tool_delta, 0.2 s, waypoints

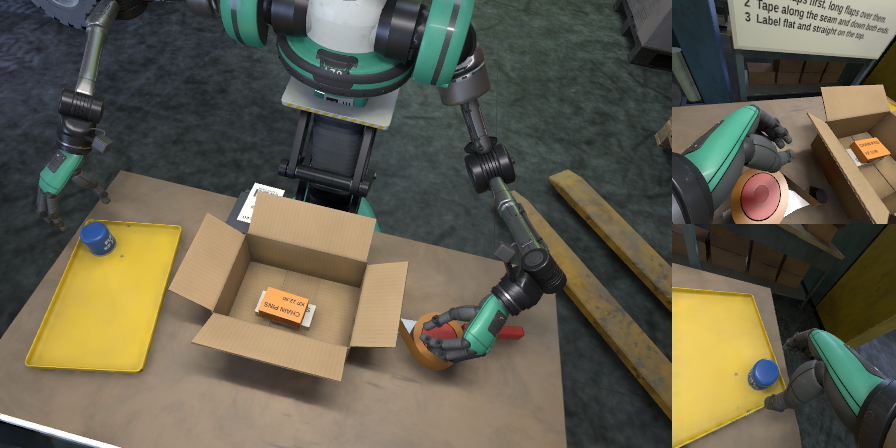R -471 757 517, 13 98 -13, -69 0 -72, 80, tips 15 -1 125, 21 95 125, 4 94 125, -13 94 122, -27 92 108. L 229 723 262, -69 70 17, 24 0 97, 8, tips 15 -35 125, 21 -58 126, 4 -58 125, -12 -59 122, -28 -61 109. Base. Camera 875, 7 83 56, 100 -8 0

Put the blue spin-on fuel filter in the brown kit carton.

R500501504500500500499t500500500i500500500m500500500r500500500l499503498 L500500500500500500499t500500499i500501500m500500500r500500500l500500500 B500500500
